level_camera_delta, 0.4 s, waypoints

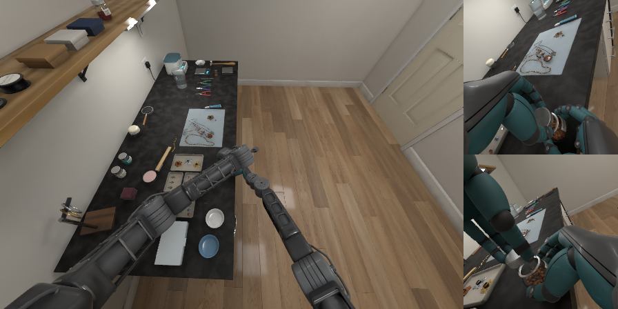R -16 745 405, -89 42 20, 22 -1 98, 41, tips 16 15 125, 25 71 125, 5 71 125, -10 43 56. L -19 687 405, 0 100 1, 68 1 -73, 33, tips 16 -22 124, 21 -69 125, 4 -71 125, -12 -64 122. Base. Head 13 57. Camera 771, 0 84 55, 100 0 0

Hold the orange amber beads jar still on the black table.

R500504498499500499485t503542486i497477493m500478492r500500500 L500509500500500500485t501475493i499515496m501512496r500500500 B500500500
